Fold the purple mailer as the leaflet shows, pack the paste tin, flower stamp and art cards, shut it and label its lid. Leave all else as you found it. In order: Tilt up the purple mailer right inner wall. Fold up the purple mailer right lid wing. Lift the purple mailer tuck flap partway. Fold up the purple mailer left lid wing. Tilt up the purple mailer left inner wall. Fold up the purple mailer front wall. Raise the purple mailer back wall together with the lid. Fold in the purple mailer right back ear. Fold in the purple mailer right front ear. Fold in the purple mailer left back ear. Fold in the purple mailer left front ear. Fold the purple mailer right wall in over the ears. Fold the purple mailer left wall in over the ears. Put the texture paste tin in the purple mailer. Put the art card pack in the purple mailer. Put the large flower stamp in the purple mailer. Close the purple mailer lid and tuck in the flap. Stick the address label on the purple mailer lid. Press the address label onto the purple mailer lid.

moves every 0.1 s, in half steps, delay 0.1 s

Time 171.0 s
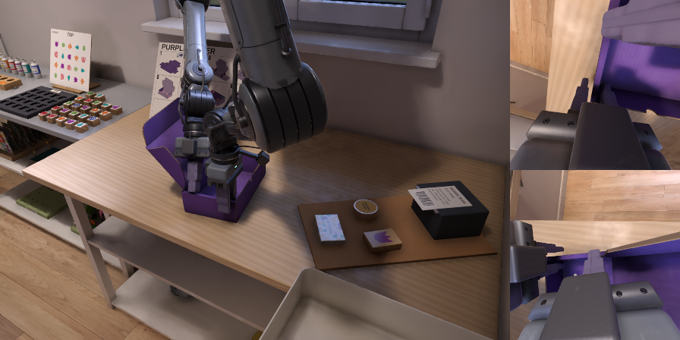C534 R459638434494581441404511526000e455540538 L480643424497600493534508594026e509549357

R549446546518520492500e522482546 L499444502
R575458568523528489500e540484548 L508456484501514498540
R585474577524532487500e552490544 L521474461501538496540
R587488578524532487500e557492538 L527488442501554496540
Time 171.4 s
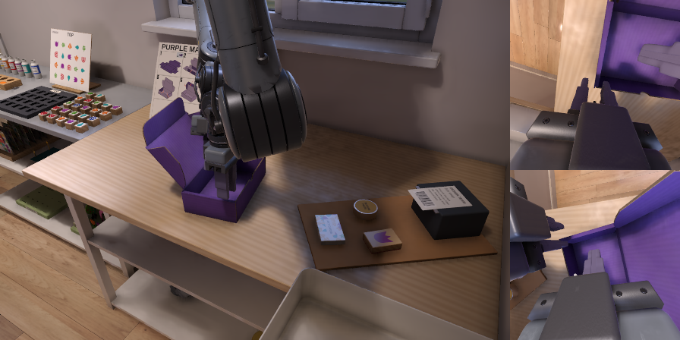C534 R474628447491589456412513545000e463536550 L482632421498600494546506588031e502547346

R583498581526532488500e555494531 L527492437503560497540
R584502586526532488500e553496524 L529490438503562497536
R586502584524532487500e550496520 L529490438503560497500
R586502584524532487500e548496515 L528490440503560497500
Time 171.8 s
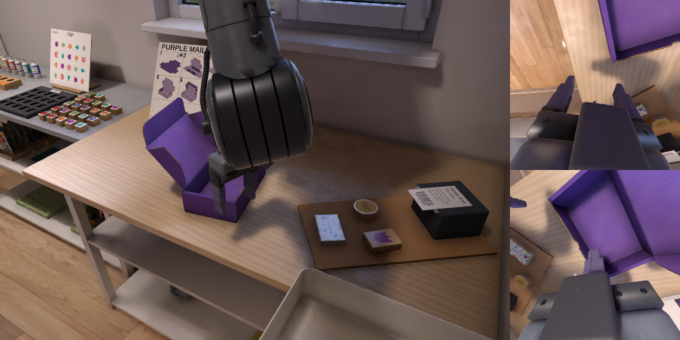C534 R490627463491596473425511565000e472535555 L488630409498600497578504563081e502540334

R586502584526532488500e545496512 L529490438501560496500
R586500584526532488500e543498509 L527490437501560496500
R585500584526532488500e543496509 L528490440503560497500
R566500564520524490500e533496508 L521494452503546499500
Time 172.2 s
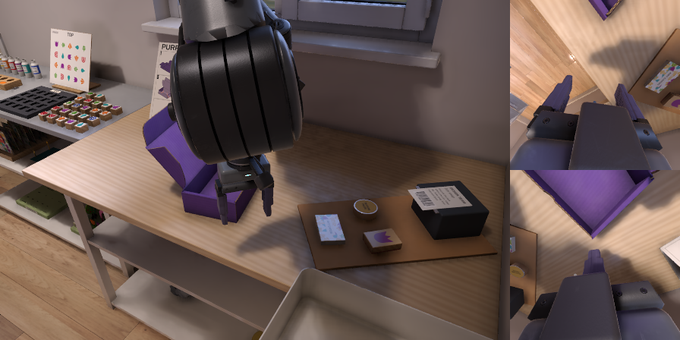C534 R510627482497600493444504583000e482534558 L494628395499600499598501521082e498530320

R531500531510510495500 L510498478501520498500
L501500496
hold
hold
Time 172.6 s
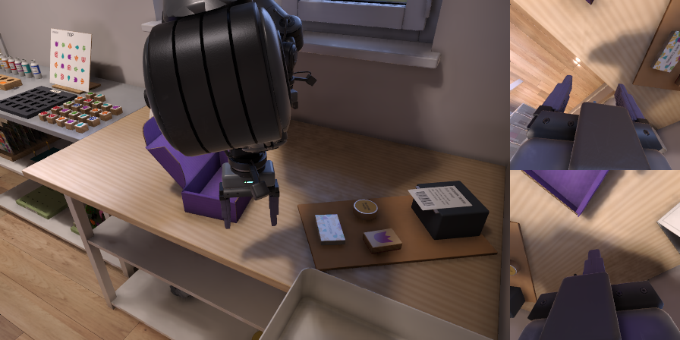C534 R516627488500600500451500587000e487534559 L496627391500600500600500507082e495525314

hold
hold
R499502497 L499502502
hold
hold
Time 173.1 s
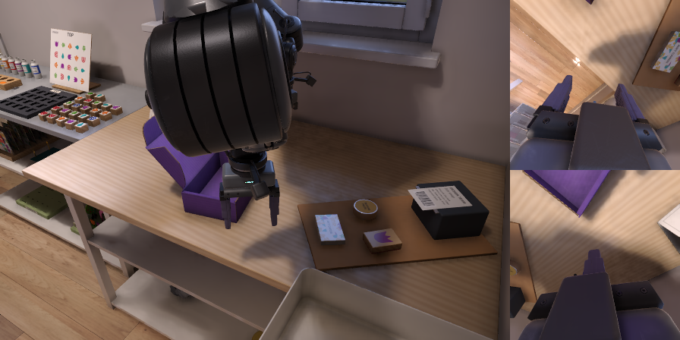C534 R516627488500600500451500587000e487534559 L496627391500600500600500507082e495525315

hold
B500499503
B500498512
B500496525
B500493538
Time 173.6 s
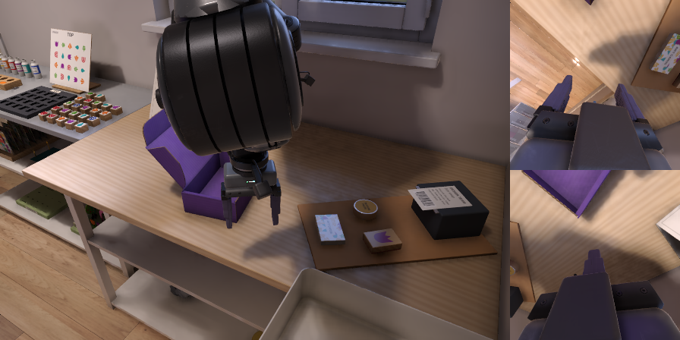C534 R514627489500600500447500585000e482534559 L498627392500600500599500511082e500525316

B501490550
B501489559
B501488566
B501487571
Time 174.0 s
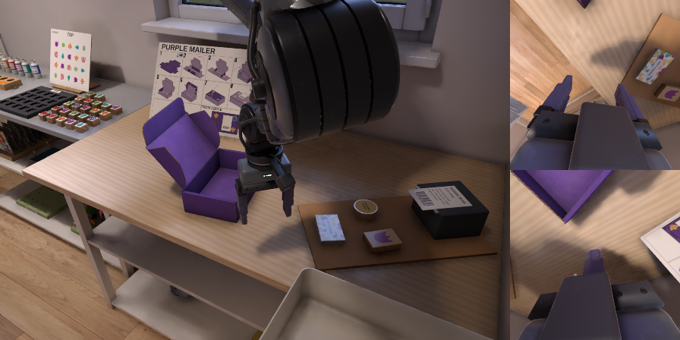C534 R506627496500600500435500576000e468534560 L504627397500600500597500525082e515525320

B501486574
B501486575
B501487572
B501488567
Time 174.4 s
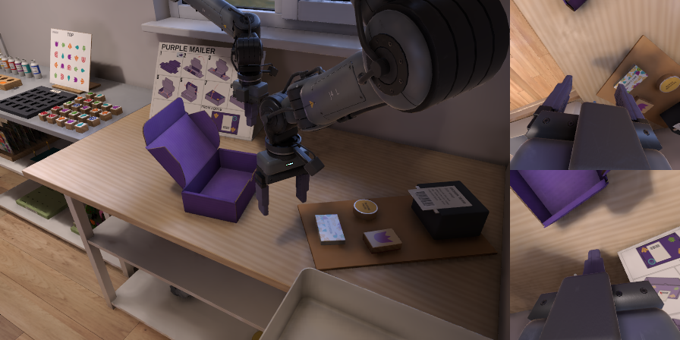C534 R493627503500600500420500560000e441534557 L514627406500600500589500546082e541525334

B501489559
B500491551
B500493540
B500495528
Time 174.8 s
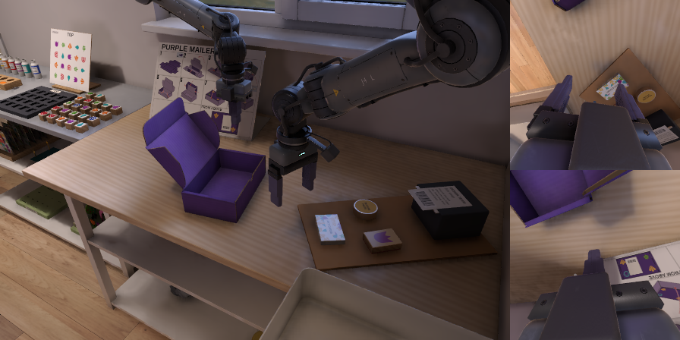C534 R481627506500600500410500544000e417534548 L519627414500600500578500562082e562525351

R500500500 B500497514
hold
hold
hold
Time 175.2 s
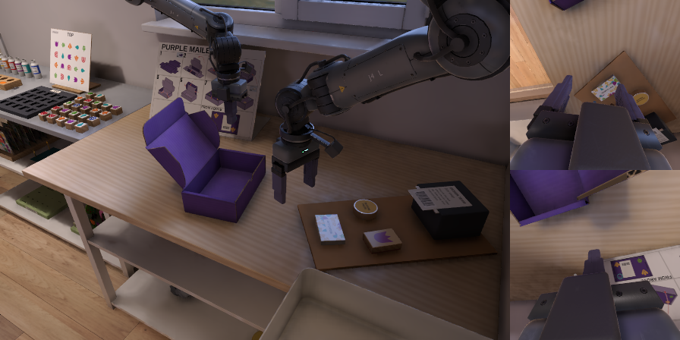C534 R479627506500600500409500541000e414534547 L520627416500600500577500564082e564525354

hold
hold
L554502515
L609504529
L633504533
